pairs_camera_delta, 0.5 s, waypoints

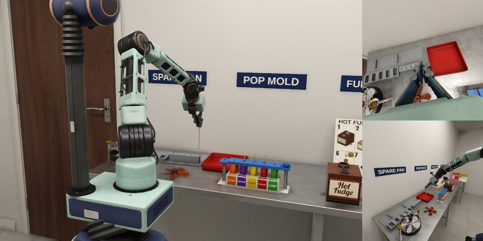R 88 13 1790, 19 63 76, 95 6 -30, 1. Base. Camera 615, 0 -98 -20

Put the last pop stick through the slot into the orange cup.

position x=+138 y=-2 z=-153 rotation rx=+0.7 ry=+2.1 rz=+0.3 grip=-1 | base forward=+0 left=+0 turn_left=+0.0
